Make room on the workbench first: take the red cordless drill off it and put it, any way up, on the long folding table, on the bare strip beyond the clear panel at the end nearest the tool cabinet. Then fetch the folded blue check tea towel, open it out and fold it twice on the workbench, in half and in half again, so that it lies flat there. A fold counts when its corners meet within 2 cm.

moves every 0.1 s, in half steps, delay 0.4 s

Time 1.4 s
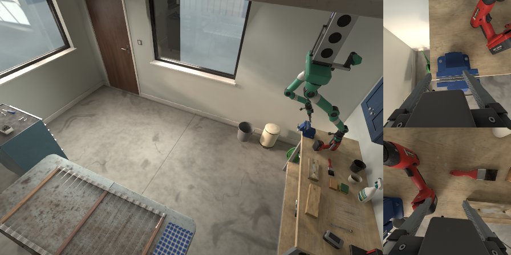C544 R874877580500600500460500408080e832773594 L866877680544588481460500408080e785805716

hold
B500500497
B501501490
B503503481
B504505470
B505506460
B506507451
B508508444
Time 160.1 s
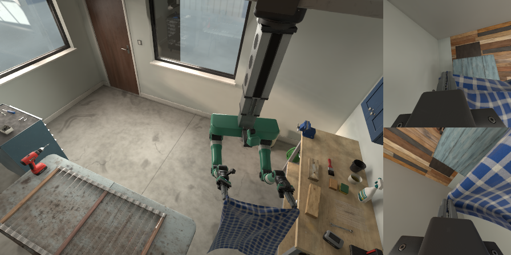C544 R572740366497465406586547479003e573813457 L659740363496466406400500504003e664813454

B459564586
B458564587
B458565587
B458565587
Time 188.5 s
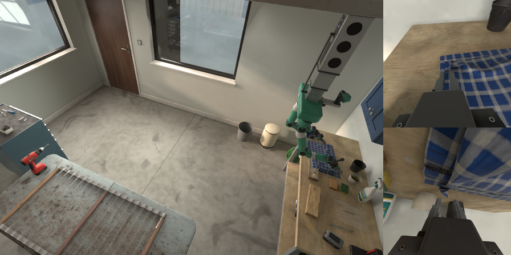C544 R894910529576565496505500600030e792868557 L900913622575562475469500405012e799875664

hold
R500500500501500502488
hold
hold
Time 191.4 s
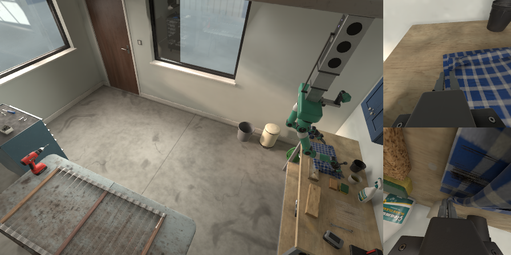C544 R896917514566569470523520595002e800864555 L900913622575562475469500405012e799875664

hold
L501510487
L502518475
L507522465
L514518465
L524512473498500501500
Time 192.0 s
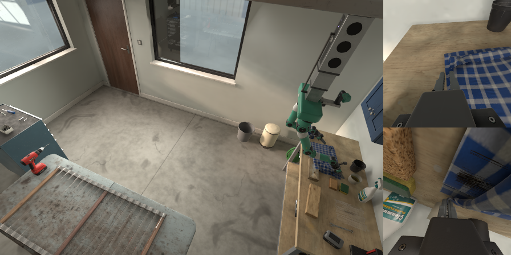C544 R896917513565569467522524595002e800864556 L900913622575562475469500405012e799875664

L530508480
L537502484
L540502488
L540500488
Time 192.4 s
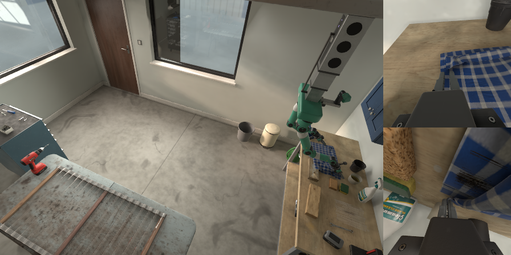C544 R896917513565569467522524595002e800864556 L902916617575562476469500405012e803875662

L541500489501500502500
L541498489
L541500491
L541500489
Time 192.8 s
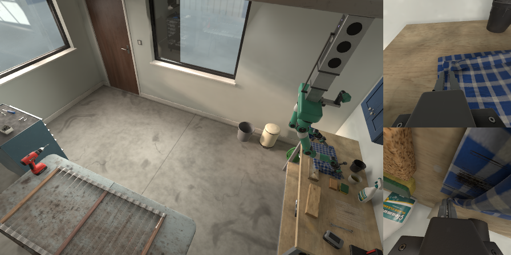C544 R896917513565569467522524595002e800864556 L907917615575562475469499405012e807874660

L541500489501500502500
L541500489
L541500489
L541500489
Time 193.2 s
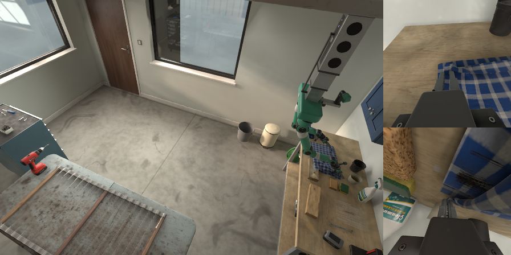C544 R896917513565569467522524595002e800864556 L914917613574562475469499405012e815873656

L543500489501500502500
L543500489
L541500489
L541500489
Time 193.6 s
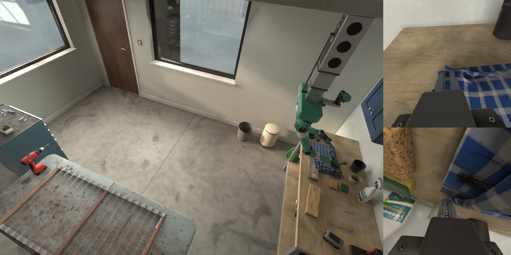C544 R896917513565569467522524595002e800864556 L920917611574563475469499405012e820872653

L539496490501500502500
L535484491
L527470493501500502532
L504460499
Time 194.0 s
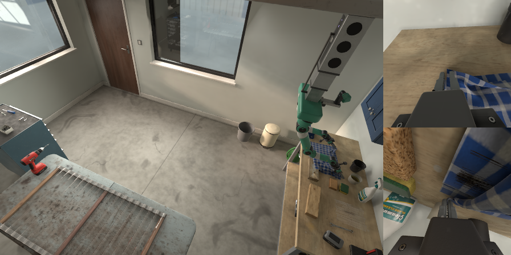C544 R896917513565569467522524595002e800864556 L928917609573563475469499405012e829869650

L483458505501500502500
L463464510501500502500
L457472511501500504500
L469484508
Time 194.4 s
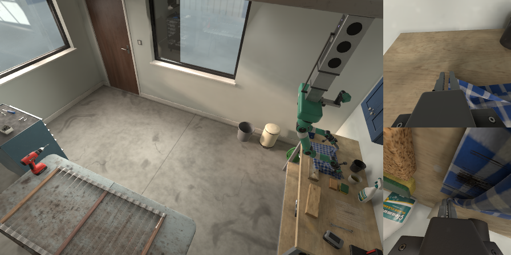C544 R896917513565569467522524595002e800864556 L933915608573564475469499405012e833867648

L483492505
hold
hold
hold
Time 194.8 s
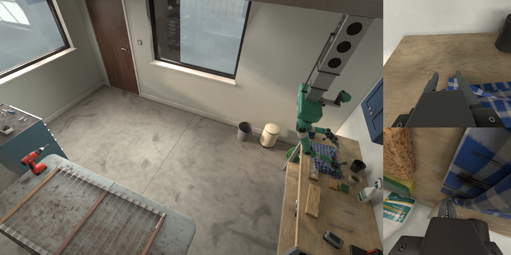C544 R896917513565569467522524595002e800864555 L929909609572565476469499405044e829868650

L500510485502500501497
L501522471
L502532458503500503500
L502536458503500505500
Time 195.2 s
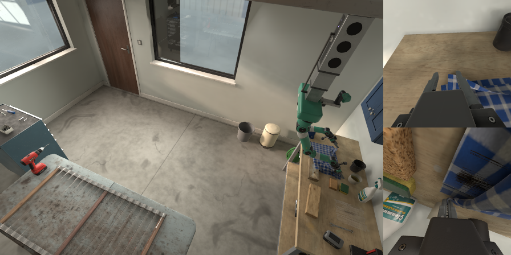C544 R896917513565569467522524595002e800864556 L927908610571566476469499405044e828869650

L502536467
L501536479
L501526489
hold
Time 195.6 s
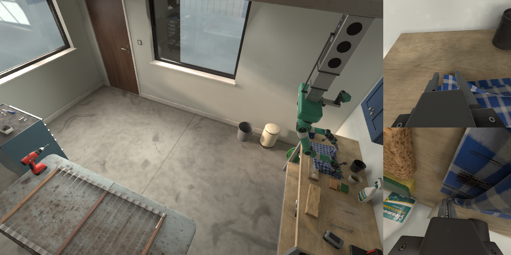C544 R896917512565569467522524595002e800864556 L927912605571567477469500405041e829868648

hold
hold
hold
hold
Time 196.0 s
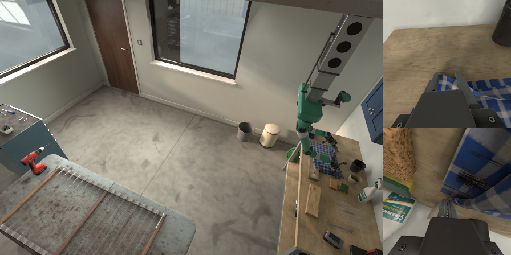C544 R896917513565569467522524595002e800864556 L927917602570568477469501405041e832867645

L500504500
L500506500
L500508500
L500506500
L498506501
L498506501
L498508501498502501500
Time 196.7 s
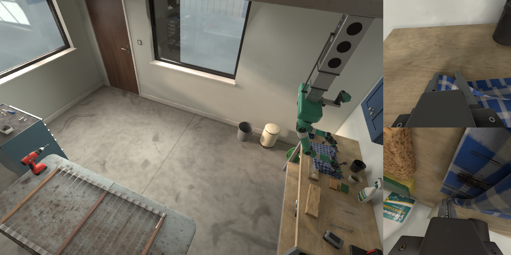C544 R896917513565569467522524595002e800864556 L927918602570568477469501405041e832866645

L498510501
L498512501
L498500501500500500500
hold
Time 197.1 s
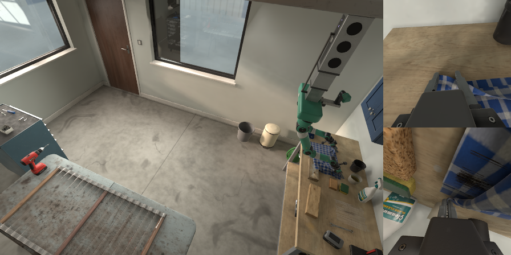C544 R896917513565569467522524595002e800864556 L927918602570568477469501405041e832866645

hold
hold
hold
hold
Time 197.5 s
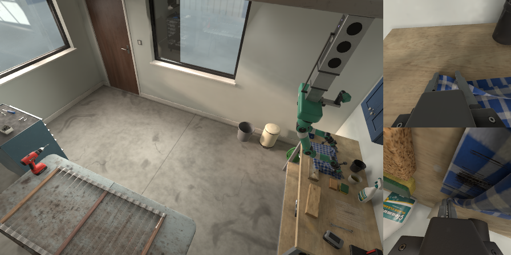C544 R896917512565569467522524595002e800864555 L927918602570568477468500405041e832867646

L500502500501500502490
L500504500501500502490
L500504500501500502490
L498504501500500500495
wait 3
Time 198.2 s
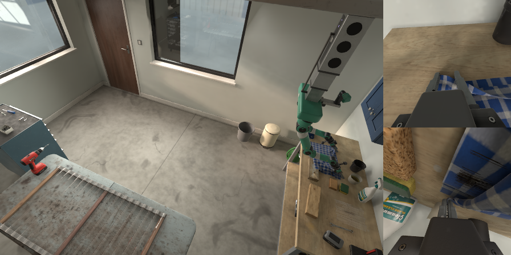C544 R896917513565569467522524595002e800864556 L927918602570568477468500405031e832866646

L498504499499500502493
hold
L498504499499500502503
hold
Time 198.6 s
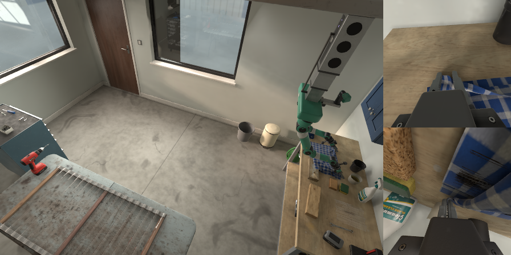C544 R896917513565569467522524595002e800864556 L927918602570568477468501405026e832867646

hold
L498504501500500500495
L498504501500500500490
hold
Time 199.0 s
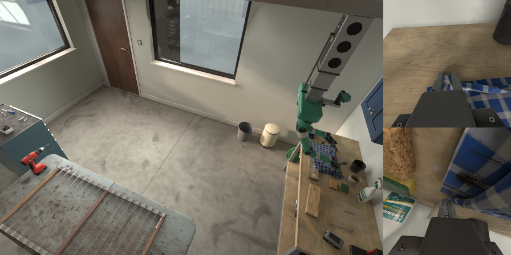C544 R896917513565569467522524595002e800864556 L927918602570568476468500405019e832867646

hold
hold
L498504501501500502505
L498504501501500502497
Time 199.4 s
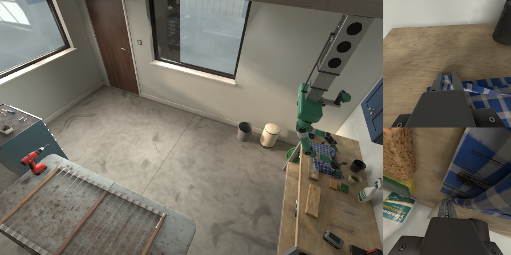C544 R896917512565569467522524595002e800864556 L927918602570568476468500405022e832867646

hold
L498504501501500502491
L498504501500500500491
hold
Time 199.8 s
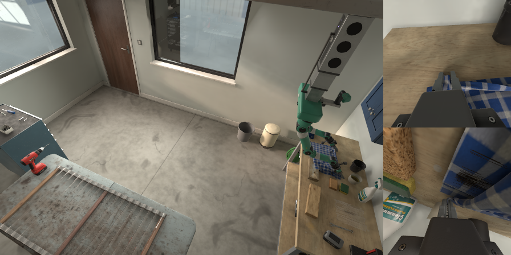C544 R896917512565569467522524595002e800864556 L927918602570568476468500405019e832867646

hold
hold
L498504501501500502500
L498504501501500502494
